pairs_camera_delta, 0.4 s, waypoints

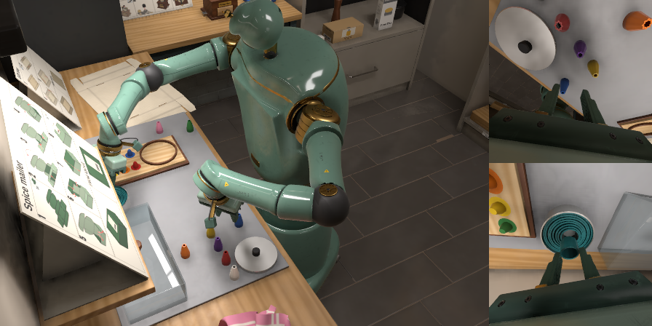R -411 71 1393, -23 86 45, 73 46 -51, 33. L -49 144 1315, 14 51 85, -90 -28 32, 40. Base. Camera 1084, 0 -74 -67

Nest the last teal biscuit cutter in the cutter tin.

R: position x=+0 y=+0 z=+0 grip=-3 | L: position x=+64 y=+49 z=-30 rotation rx=+0.9 ry=+19.7 rz=+16.6 | base forward=+0 left=+0 turn_left=+0.0
